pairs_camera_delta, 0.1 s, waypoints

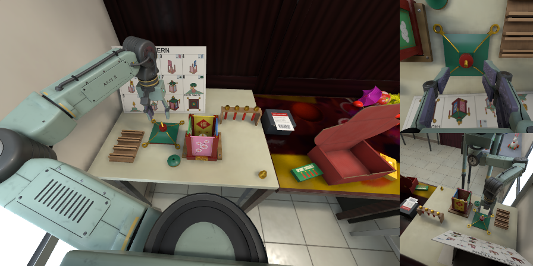R -169 -77 603, 0 63 78, -100 -5 4, 58. Base. Camera 547, 0 -63 -78

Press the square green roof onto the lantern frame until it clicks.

position x=+0 y=+15 z=+19 rotation rx=-0.2 ry=+0.2 rz=+0.5 | base forward=+1 left=+0 turn_left=+0.0
